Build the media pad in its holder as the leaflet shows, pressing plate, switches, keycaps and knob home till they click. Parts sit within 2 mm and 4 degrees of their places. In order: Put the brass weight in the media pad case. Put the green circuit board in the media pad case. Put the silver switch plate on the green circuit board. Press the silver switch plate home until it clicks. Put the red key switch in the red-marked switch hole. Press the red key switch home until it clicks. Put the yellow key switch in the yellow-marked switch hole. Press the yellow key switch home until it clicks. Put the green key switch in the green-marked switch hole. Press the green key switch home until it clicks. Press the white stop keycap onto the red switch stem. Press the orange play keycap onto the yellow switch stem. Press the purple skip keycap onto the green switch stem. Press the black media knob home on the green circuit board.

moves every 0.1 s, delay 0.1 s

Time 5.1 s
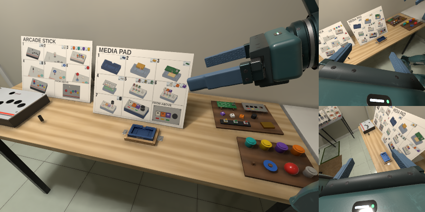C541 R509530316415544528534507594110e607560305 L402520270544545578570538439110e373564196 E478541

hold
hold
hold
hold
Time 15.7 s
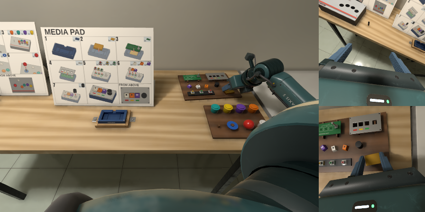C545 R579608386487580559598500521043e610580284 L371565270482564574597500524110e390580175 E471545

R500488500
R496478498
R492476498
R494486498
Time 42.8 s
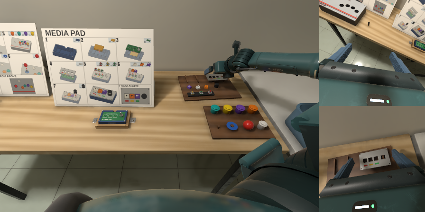C545 R572603413495568573600500507110e608540311 L371566270481564574597500524110e390581174 E471545

R501512502e497501505
R500509501e498501503
R499504500e499500502
hold
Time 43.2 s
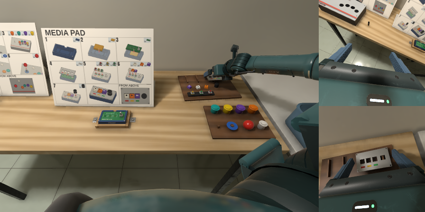C545 R572607414495568573600500507110e607540312 L371566270482564574597500524110e390581174 E471545

R500500500
hold
R500500500500500500476
hold
hold
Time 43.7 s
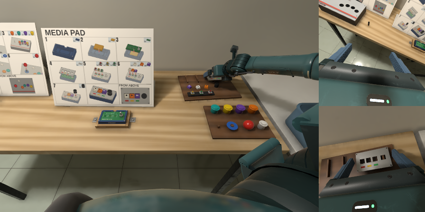C545 R572608414495568573600500507107e607540312 L371566270482564574597500524110e390581174 E471545

hold
R500499500
R500492500
R499482498
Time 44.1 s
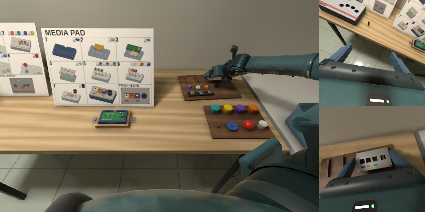C545 R572607414495568573600500507099e607540312 L371566270482564574597500524110e390581174 E471545

R493472490
R486466480
R475469472500501500500
R466476468
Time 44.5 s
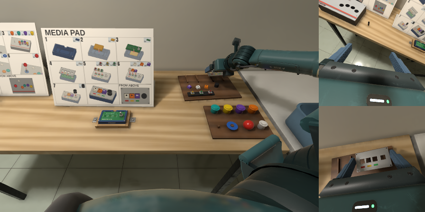C545 R568596408495568573600500507099e611540306 L371566270482564574597500524110e390581174 E471545

R459482467500501500500
R457486467
R455489468500501501500
R455491468
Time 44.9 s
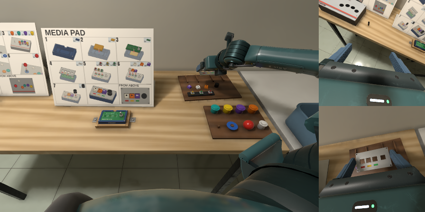C545 R551588394496568573600500506099e611539307 L371566270482564574597500524110e390581174 E471545

R454493469500501500500e483491520
R455494470e477487524
R454495470500501500500
R454496470
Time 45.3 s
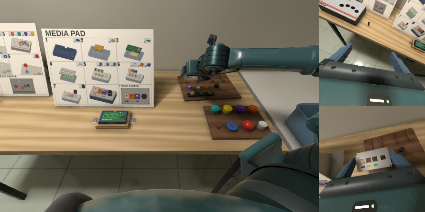C545 R532585381497568573600500504099e602535317 L371566270481564574597500524110e390581174 E471545

R453497470
R453498471500501500500e457488530
R453499471e451488529
R453499471500501500500e447490526
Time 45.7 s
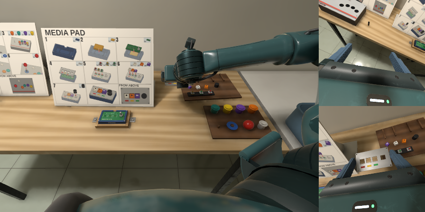C545 R515584370498568573600500503099e590531326 L371565270481564574597500524110e390581174 E471545

R453500471e444493522
R453501471500501500500e441496518
R453502472e438498513
R453503472e438502508
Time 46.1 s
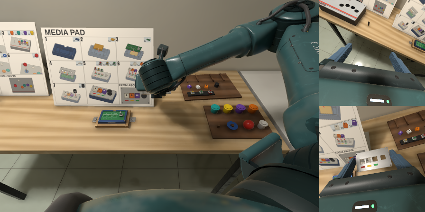C545 R495584357499568573600500502099e566528336 L371565270481564574597500524110e390581174 E471545

R453505472e439503503
R453506472500501501500
R454507472
R455511473e442500488
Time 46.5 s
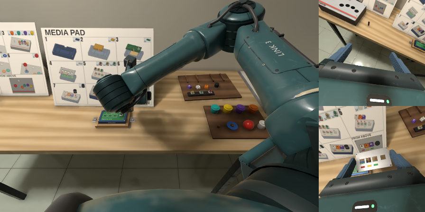C545 R475586345500568573600500500099e540529338 L371565270481564574597500524110e390581174 E471545

R459518476500500500500e445500484
R465524480
R480525488
R493520496
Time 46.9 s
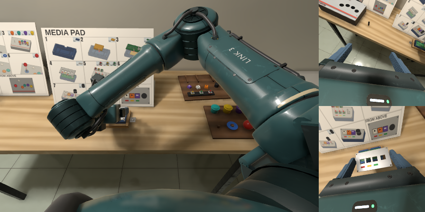C545 R458593335501568573600500499099e518532332 L372565270481564574597500524110e390581175 E471545

R500511500
hold
hold
R501500515
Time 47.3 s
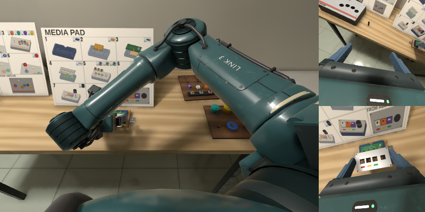C545 R456599334500568573600500500099e515535331 L371565270481564574597500524110e390581174 E471545

R501501530
R501502531
R500502521
R500505510
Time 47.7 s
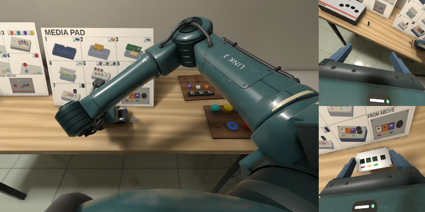C545 R456599343500568573600500499099e519535333 L371565270482564574597500524110e390581174 E471545

R501509504
R500510500
R500508499
R500505499
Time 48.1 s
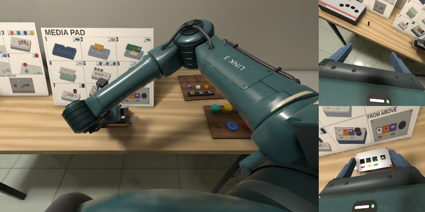C545 R456602346500568573600500500099e520537333 L371565270482564574597500524110e390581174 E471545

R500503500
hold
hold
hold
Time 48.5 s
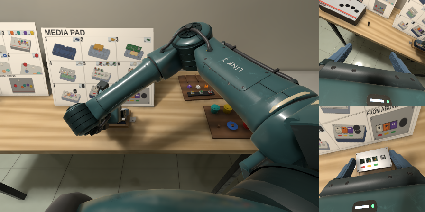C545 R456604345500568573600500500099e520538333 L371565270482564574597500524110e390581175 E471545

R500500500
R500501500
hold
R500502500
R500502500
R500502500
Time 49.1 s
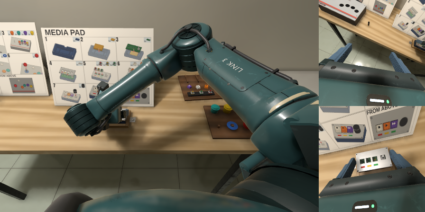C545 R456605345500568573600500500099e520538333 L371565270482564574597500524110e390581175 E471545

R500502500
R500502500
R500502500
hold
hold
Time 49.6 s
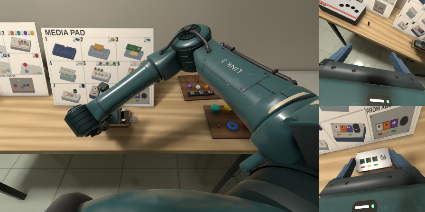C545 R456605346500568573600500500099e519539333 L371565270482564574597500524110e390581175 E471545

R500501500500500500511
hold
hold
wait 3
R500499500
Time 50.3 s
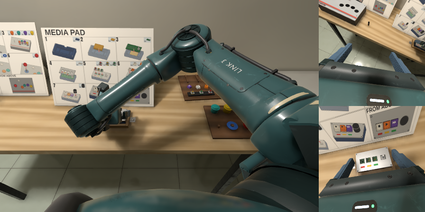C545 R456605346500568573600500500110e519539333 L371565270482564574597500524110e390581175 E471545

R500497500
R500495500
R500495500
R500497500
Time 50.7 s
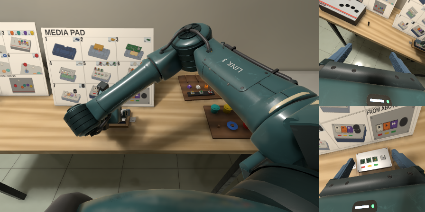C545 R456604345500568573600500500110e520538333 L371565270482564574597500524110e390581175 E471545

hold
R500499500
hold
hold
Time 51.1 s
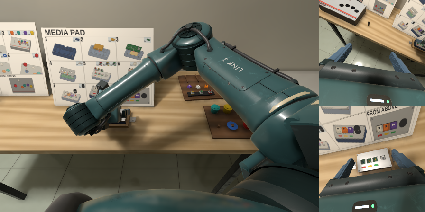C545 R456604345500568573600500500110e520538333 L371565270482564574597500524110e390581175 E471545

R500500500500500500468
hold
hold
hold
hold
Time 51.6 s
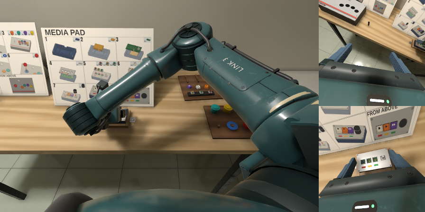C545 R456603346500568573600500500087e520538333 L371565270482564574597500524110e390581175 E471545

hold
R500502500
R500504500
R500506500
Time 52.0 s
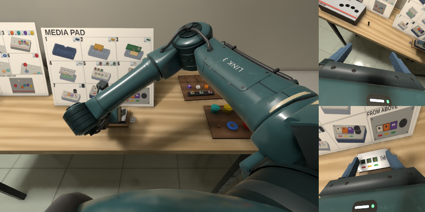C545 R456604346500568573600500500078e520538333 L371565270482564574597500524110e390581175 E471545

R500509500e497503499
R501512499e496504499
R501516499
R502517499
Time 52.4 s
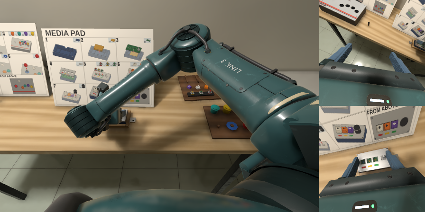C545 R456605346500566575600501499078e519539333 L371566270481564574597500524110e390581175 E471545

R502517499
R502517499496500499500
hold
hold
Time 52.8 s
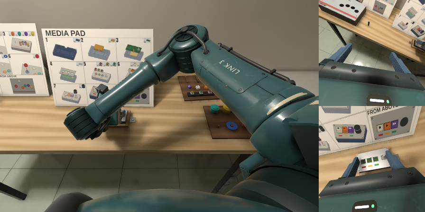C545 R455605346500565576600501499078e518539333 L371566270481564574597500524110e390581175 E471545

R502508500
R502499500
R502488501
R501479501
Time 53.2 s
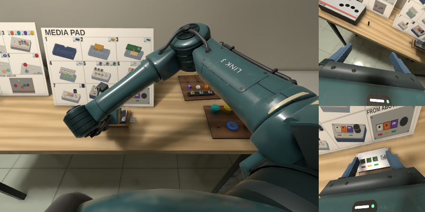C545 R456604345500568574600500499078e519538333 L371565270482564574597500524110e390581174 E471545

R500483500
hold
hold
hold
R501492500500500500460
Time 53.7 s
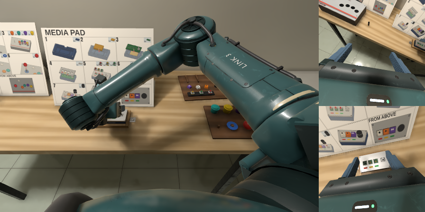C545 R456599346500568573600500499078e520535333 L371565270482564574597500524110e390581174 E471545

R504484502500498500460
R516478507499492500460
R530477512498486500460
R539480516498482500463e568478509
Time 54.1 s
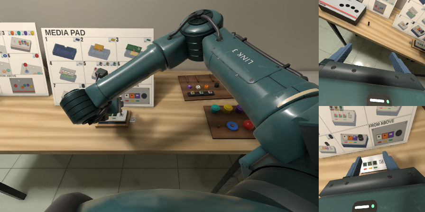C545 R459593347497569573600500504056e526531335 L372566270482564574597500524110e390581175 E471545

R543486517498480499500e576483503
R545491517498479499500e581491495
R545494517497479499500
R545495516497479499500
